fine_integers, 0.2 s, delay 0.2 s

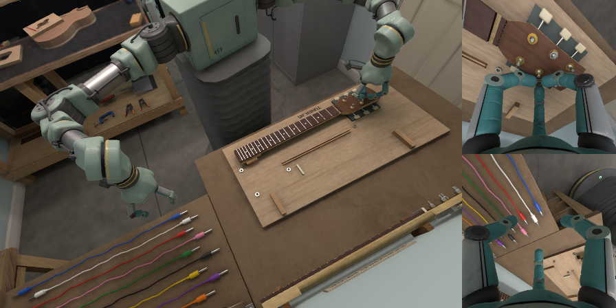R 420 -483 164, 0 0 -100, -36 93 0, 80, tips 0 -48 147, 42 24 147, -42 24 147. L 489 325 79, 0 0 -100, -83 56 0, 9, tips 0 13 132, 11 -6 132, -11 -6 132. Base. Camera 779 -344 739, -51 17 -84, 55 82 -16
42047,-48319,16446,-5751,30844,0,7999,0,-4779,14652,4162,2386,14668,-4183,2397,14683,48949,32476,7870,-14643,27763,23,942,0,1259,13213,1109,-628,13222,-1132,-595,13217,0,0,0

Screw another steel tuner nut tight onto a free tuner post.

42029,-48334,16448,-5749,30841,7,7980,0,-4798,14654,4197,2397,14670,-4174,2374,14679,48978,32471,7561,-14627,27772,20,0,0,1064,13023,845,-482,13070,-869,-464,13074,3,12,-1
